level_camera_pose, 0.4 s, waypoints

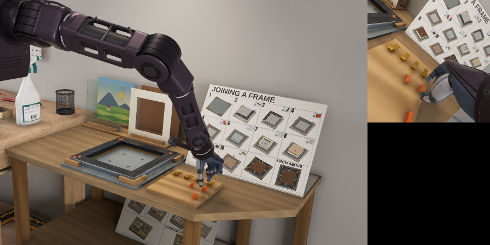R 96 543 1188, 0 100 -1, 55 1 84, 19, tips 12 18 105, 12 61 105, 6 37 62, -9 34 56, -18 33 50. Base. Camera 585, 2 29 96, 100 -6 0
R524636547500600499555501584019t500500500i500500500m500500500r500500500l500500500 B500500500

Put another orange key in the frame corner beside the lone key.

R524639547500600500553500585010t500506500i500494500m500500499
